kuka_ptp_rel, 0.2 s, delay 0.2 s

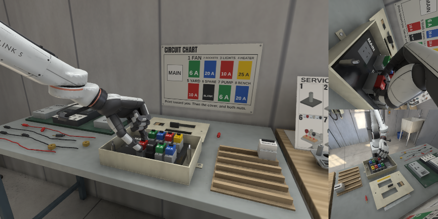R joints -6 -9 133 -76 31 34, 565 -66 896, 11 -55 -83, 99 15 4, 18, tips 20 39 176, 22 91 178, 9 64 89, -15 61 79, -31 59 72. Torso joints 371. Base. Camera 108 -401 1189, 84 46 -30, 47 -88 -1

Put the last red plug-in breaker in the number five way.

PTP_REL {A1 0.07, A2 -0.53, A3 -0.45, A4 1.65, A5 0.36, A6 -2.11}
GRIP(19.1)
SET_thumb({thumb_x 0.0, thumb_y -5.4, thumb_z 0.7})
SET_index({index_x -0.4, index_y 5.6, index_z 0.8})
